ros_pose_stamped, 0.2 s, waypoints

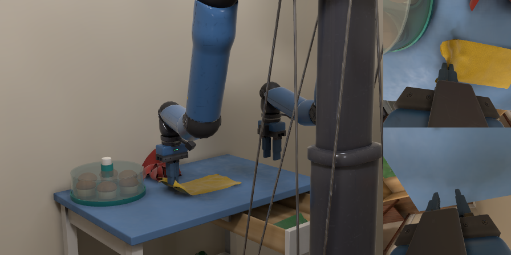R 459 -295 897, -1 -1 -100, 100 0 -1, 40. L 516 83 864, 0 0 -100, 0 -100 0, 4. Base. Camera -984 1012 1401, 81 -55 -20, -56 -83 -3
right_pose: {position: {x: 0.4593, y: -0.2946, z: 0.8967}, orientation: {x: -0.706, y: -0.708, z: 0.007, w: 0.002}}
right_gripper: {position: 0.0398}
left_pose: {position: {x: 0.5159, y: 0.0832, z: 0.8640}, orientation: {x: 1.000, y: 0.001, z: 0.002, w: 0.002}}
left_gripper: {position: 0.0041}
base: {forward: 0.0000, left: 0.0000, turn_left: 0.000}

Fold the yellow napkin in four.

right_pose: {position: {x: 0.4592, y: -0.2947, z: 0.8967}, orientation: {x: -0.706, y: -0.708, z: 0.007, w: 0.001}}
left_pose: {position: {x: 0.5166, y: 0.0688, z: 0.8877}, orientation: {x: 1.000, y: 0.001, z: 0.006, w: 0.001}}
left_gripper: {position: 0.0054}
